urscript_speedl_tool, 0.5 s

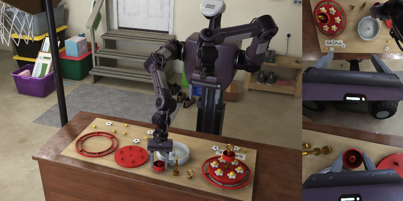R 46 920 1131, -2 95 -31, -100 0 7, 53. L 243 643 1259, 0 100 0, -91 0 41, 110. Base. Camera 954, 0 46 89, 100 -1 0

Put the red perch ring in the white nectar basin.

speedl(in_tool([0.033, 0.074, -0.069, 0.00, 0.00, 0.00]), a=5) # right
rq_move(156) # right
speedl(in_tool([0.000, 0.000, 0.000, 0.00, 0.00, 0.00]), a=5) # left
rq_move(0) # left
set_base([0.000, 0.000, 0.000])
